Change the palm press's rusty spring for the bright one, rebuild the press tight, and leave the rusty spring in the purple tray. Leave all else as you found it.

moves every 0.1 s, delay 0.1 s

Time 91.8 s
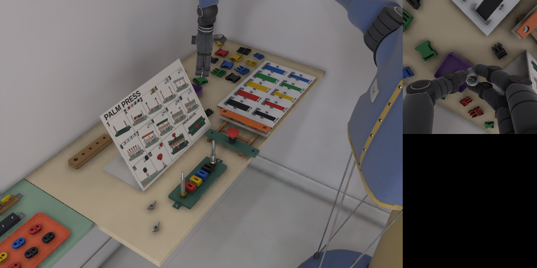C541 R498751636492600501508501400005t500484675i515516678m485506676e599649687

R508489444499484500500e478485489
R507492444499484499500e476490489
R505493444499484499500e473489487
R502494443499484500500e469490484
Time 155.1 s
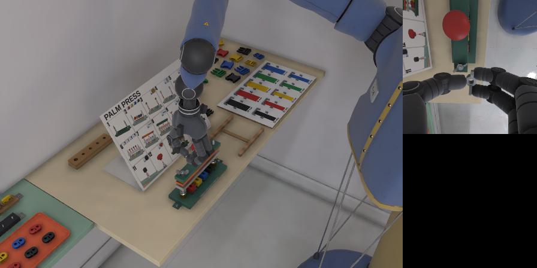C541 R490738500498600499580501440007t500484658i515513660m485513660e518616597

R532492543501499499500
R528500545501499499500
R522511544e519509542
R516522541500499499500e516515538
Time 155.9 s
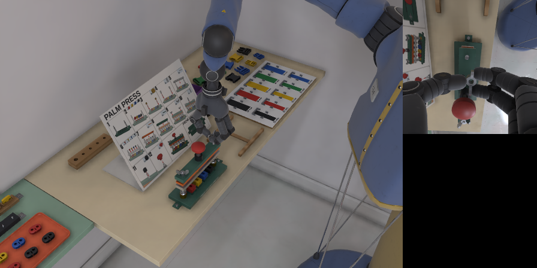C541 R506749532500600499582500442007t500484658i515513660m485513660e532621629

R500508502
R502502500
hold
hold
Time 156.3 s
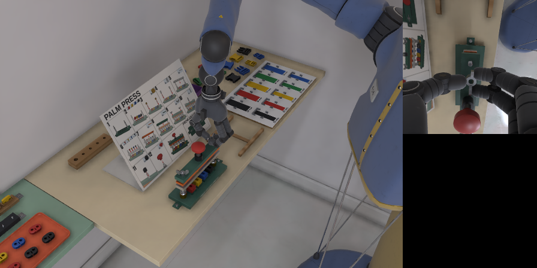C541 R505753534500600500582500442007t500484658i515513660m485513660e531625630

R503501504
R505504509502500500500
R506504510e503501504
R505502507
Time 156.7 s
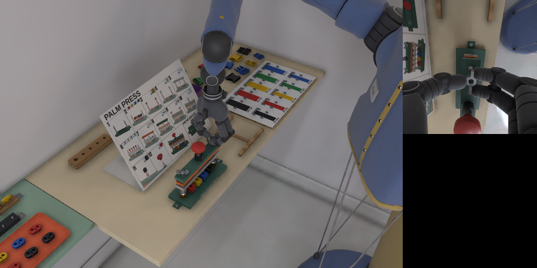C541 R506754536500600501582500442007t500484658i515513660m485513660e532626631

R503502503
R502503500501500500500
R501503499
R501503498
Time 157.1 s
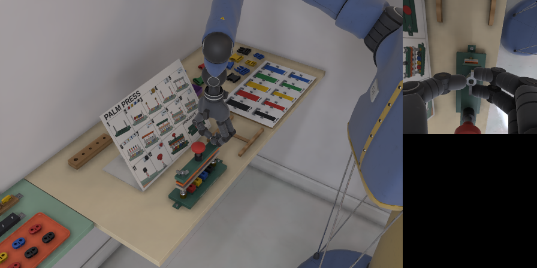C541 R507756538500600502582501442007t500484658i515513660m485513660e532626632

R501503499
R501503499
R501503499
R501504499
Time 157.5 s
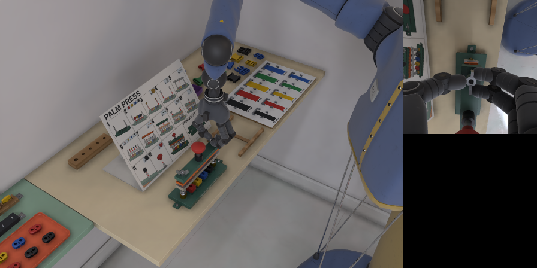C541 R508758538500600502582501442007t500484658i515513660m485513660e532627631

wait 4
Rt500501500i500499500m500499500
Rt500501500i500499500m500499500
Rt500498500i500502500m500502500
Rt500497500i500503500m500503500
Rt500496500i500504500m500504500
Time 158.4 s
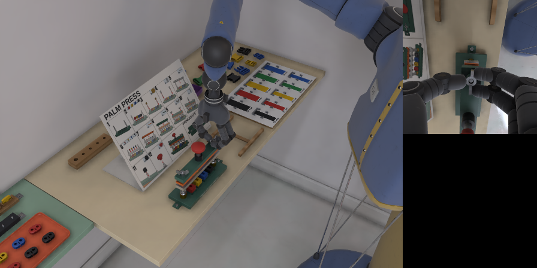C541 R508759538500600502582501442008t500483659i515514660m485513660e531628632

Rt500492500i500508500m500509500
Rt500485500i500516500m500516500
R501498499t500483505i500522509m500523509
Rt500481515i500520516m500521516
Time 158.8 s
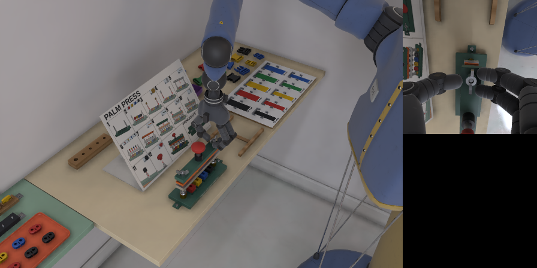C541 R507759538500600502582501442026t500474659i515523660m485522660e531628631

Rt500480517i500520516m500521516
hold
hold
hold
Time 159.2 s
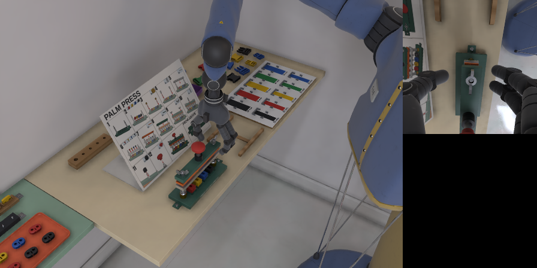C541 R507759538500600502582501442077t500450676i515549678m485549677e531628631

Rt500500499
hold
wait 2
R501498499
R502495498499500500500
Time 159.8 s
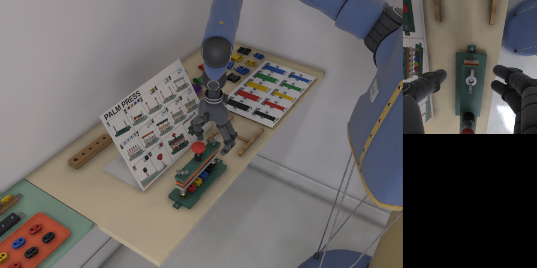C541 R507759538500600502582501442080t500448676i515550678m485551678e531628631

R503491498
R505488497
R506488496499500500500
R508490495
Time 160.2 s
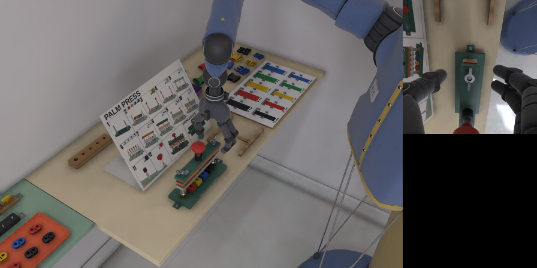C541 R508756537500600501582501442080t500448676i515550678m485551678e532626632

R508493495
R508496494e500497499
R509498493e499499499
R511499496e501500503
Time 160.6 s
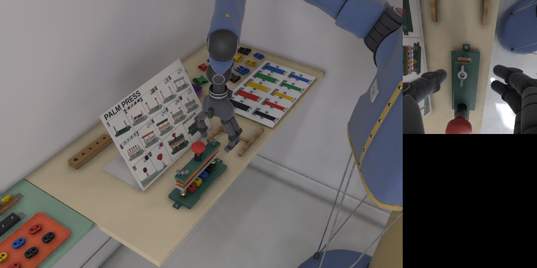C541 R511753535500600500582500442080t500448676i515550678m485551678e533625632

R515499502
R520499504
R525499500
R524499490
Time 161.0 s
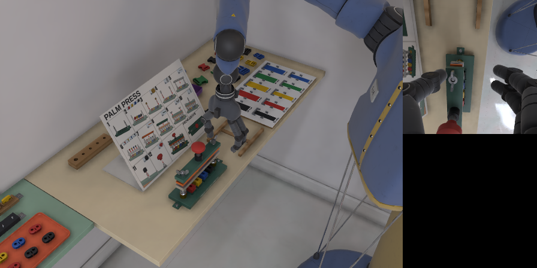C541 R517753536500600500582500442080t500448676i515550678m485551678e534624633

R518499479e489499484
R506499473t500503500e486498479
R493499473e487499481
R482499481t500503500
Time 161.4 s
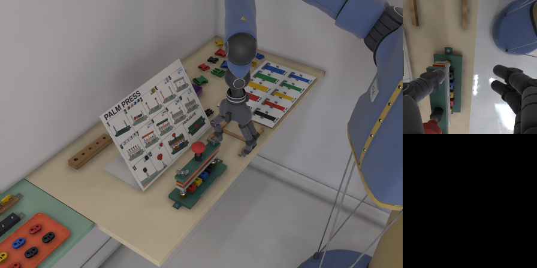C541 R524753529500600500582500442082t500446676i515550678m485551678e530623627

R475499493t500501500
R476499507
R482499519
R494499524t500497501
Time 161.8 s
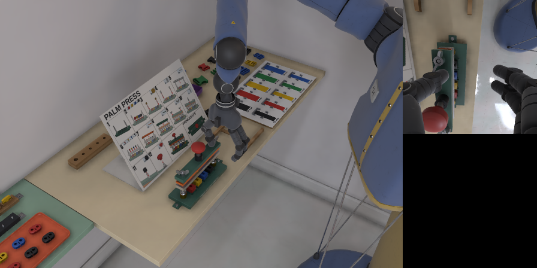C541 R515753526500600500582500442077t500451676i515550678m485551678e528624624

R507499524e516501525
R518499517t500496501e514499522
R526499506500500501500t500498500e508501512
R527500494e500501501
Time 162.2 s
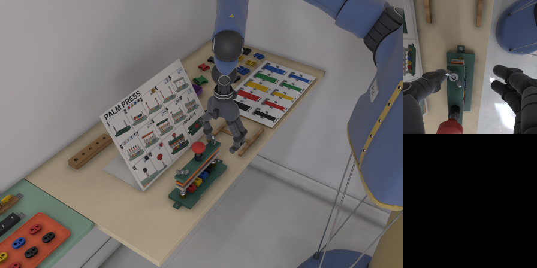C541 R516753535500600500582500443080t500447677i515550678m485551678e534624633

R521499482t500501499
R509499475t500503499
R496499473t500504499
R484499477t500504500
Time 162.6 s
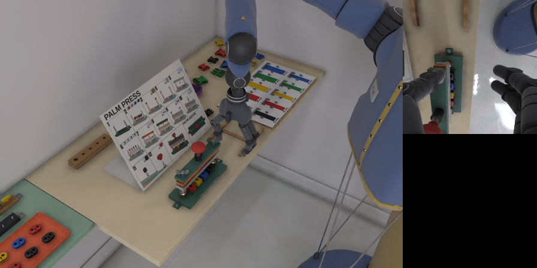C541 R524754530499600500582501442083t500445677i515550678m485551678e530624628

R476499488
R475499502e503500506
R480499515t500498500
R491499523t500497500
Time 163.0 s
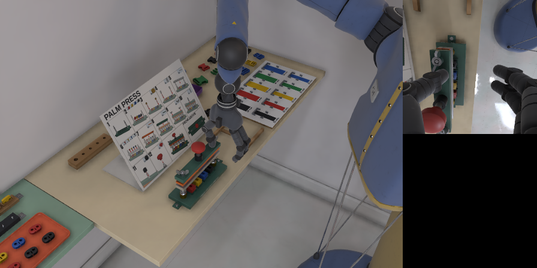C541 R516754525500600500582500442077t500451676i515550678m485551678e527624623

R504499526t500496500
R516499520
R524499510t500497500
R526499496
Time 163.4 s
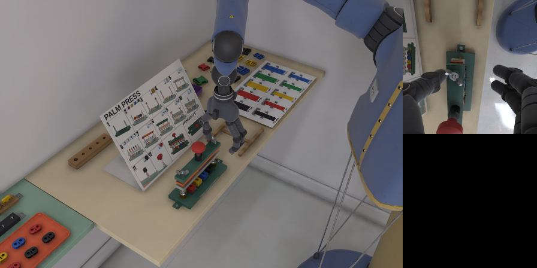C541 R516754535499600499582500443081t500447676i515550678m485551678e533625633

R523499484e492499487
R513499476t500503501e487497480
R500499472e485500477
R487499476t500505500e488502481
